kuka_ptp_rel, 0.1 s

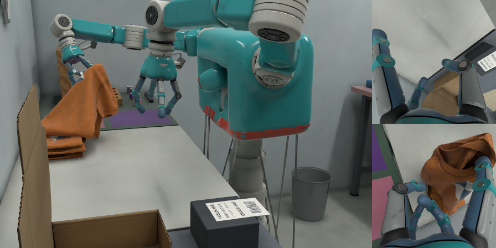R joints 81 54 -57 58 115 -107 -9, 532 -290 217, -28 41 -87, 81 58 1, 0, tips 0 -30 119, 90 0 113, 0 -24 92, -40 0 123. L joints 110 88 -89 130 -71 81 -119, 364 288 243, 12 -1 -99, -99 3 -12, 45, tips 0 29 123, 96 0 109, 0 -29 124, -96 0 108. Torso joints 386. Base. Camera 522 1218 484, -23 -93 -28, -97 24 0

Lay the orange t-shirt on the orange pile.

R: PTP_REL {A1 -0.41, A2 0.38, A3 0.38, A4 0.66, A5 0.68, A6 0.33, A7 0.87}
L: PTP_REL {A1 -0.13, A2 1.45, A3 0.00, A4 0.79, A5 -0.25, A6 0.70, A7 0.24}
L: GRIP(44.6)
